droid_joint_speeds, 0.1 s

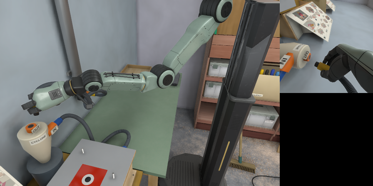R joints -42 41 66 -29 -36 -38, 783 493 428, 87 -21 -44, 30 94 15, 23, tips 21 33 148, 30 75 150, 8 74 149, -13 52 67. Torso joints 831. Base. Camera 236 980 838, 19 -84 -52, -98 -21 -1

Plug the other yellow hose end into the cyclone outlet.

[-0.03, 0.38, -0.62, 0.15, 0.06, -0.55, 0.93, 0.000, 0.000, 0.000, 0.000, 0.000, 0.000, 0.000, 0.000, 0.000, 0.000, 0.000, 0.000, 0.000, 0.000, 0.000, 0.00]
